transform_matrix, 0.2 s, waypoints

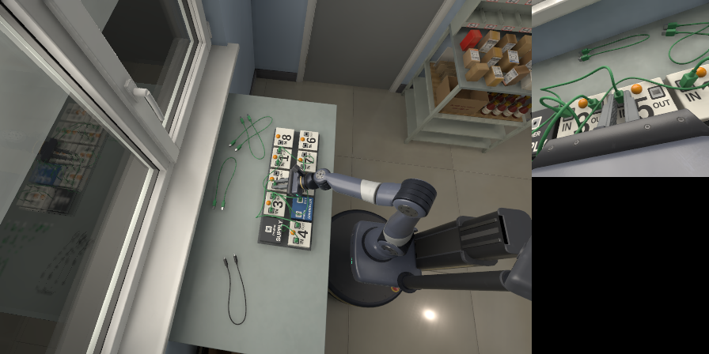R 570 -169 839, 83 0 -56, -1 -100 0, 15. Base. Camera 559 245 1935, 5 -38 -93, -99 -13 -1
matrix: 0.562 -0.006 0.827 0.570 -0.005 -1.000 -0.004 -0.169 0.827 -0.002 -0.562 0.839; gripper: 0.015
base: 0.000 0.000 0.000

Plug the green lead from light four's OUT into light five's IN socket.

matrix: 0.590 -0.004 0.807 0.570 -0.006 -1.000 -0.001 -0.169 0.807 -0.004 -0.590 0.827; gripper: 0.000
